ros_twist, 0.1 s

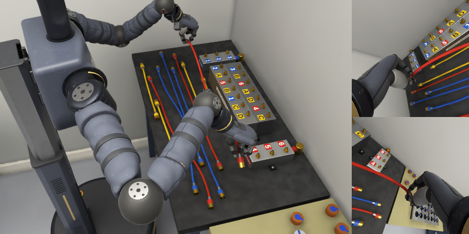R 435 -427 1085, -4 -19 -98, 95 -32 2, 0, tips 15 36 125, 16 57 126, 6 45 63, -10 43 57, -22 42 51. L 552 184 1084, 1 19 -98, -100 9 0, 0, tips 15 -35 125, 16 -56 126, 6 -45 63, -10 -43 56, -22 -42 51. Base. Camera 8 -914 1888, 28 63 -72, 91 -41 0

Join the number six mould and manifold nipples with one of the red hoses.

right_twist: {linear: {x: -0.018, y: 0.033, z: 0.098}, angular: {x: 0.64, y: -0.18, z: -0.13}}
right_gripper: {position: 0.000}
right_thumb: {thumb_x: 0.000, thumb_y: 0.000, thumb_z: 0.000}
right_index: {index_x: 0.000, index_y: 0.000, index_z: 0.000}
right_middle: {middle_x: 0.000, middle_y: 0.000, middle_z: 0.000}
right_ring: {ring_x: 0.000, ring_y: 0.000, ring_z: 0.000}
right_little: {little_x: 0.000, little_y: 0.000, little_z: 0.000}
left_twist: {linear: {x: -0.049, y: -0.063, z: 0.103}, angular: {x: -0.66, y: 0.13, z: 0.11}}
left_gripper: {position: 0.000}
left_thumb: {thumb_x: 0.000, thumb_y: 0.000, thumb_z: 0.000}
left_index: {index_x: 0.000, index_y: 0.000, index_z: 0.000}
left_middle: {middle_x: 0.000, middle_y: 0.000, middle_z: 0.000}
left_ring: {ring_x: 0.000, ring_y: 0.000, ring_z: 0.000}
left_little: {little_x: 0.000, little_y: 0.000, little_z: 0.000}
cmd_vel: {linear: {x: 0.000, y: 0.000}, angular: {z: 0.00}}
